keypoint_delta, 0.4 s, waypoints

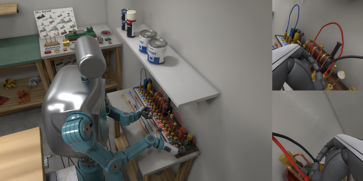R 323 1073 744, 82 31 49, 51 2 -86, 0, tips 18 36 106, 19 56 107, 7 45 63. L 145 1013 942, 91 42 -1, -1 0 -100, 0, tips 18 -36 106, 19 -56 108, 6 -45 64. Base. Camera 1131, 2 65 76, 100 -3 0

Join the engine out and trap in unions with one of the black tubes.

R500495500495505505500506497t500509496i501492497m500500500 L502500500499501501499501501t501496498i501504498m500500500
